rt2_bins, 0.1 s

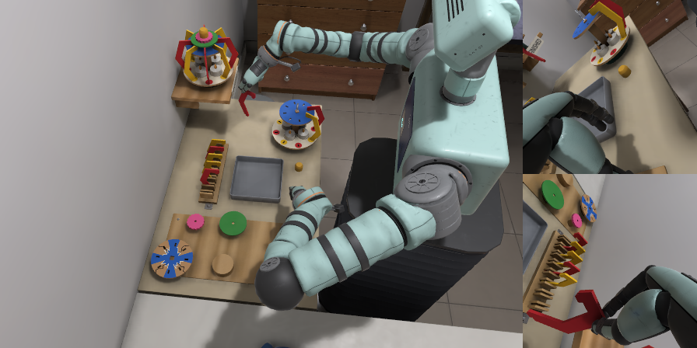R 525 -190 257, 45 -16 -88, 39 92 4, 0, tips 13 32 105, 14 44 106, 4 35 56. L 290 76 91, 0 0 -100, -50 87 0, 65, tips 13 0 105, 18 -78 106, 4 -78 105. Base. Camera 243 674 1082, 15 -56 -81, -97 -25 0

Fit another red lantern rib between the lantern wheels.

0 120 111 122 128 128 113 255 128 128 128 128 128 128 128 128 128 128 128 128 128 128 128 49 128 128 128 128 128 128 128 128 128 128 128 128
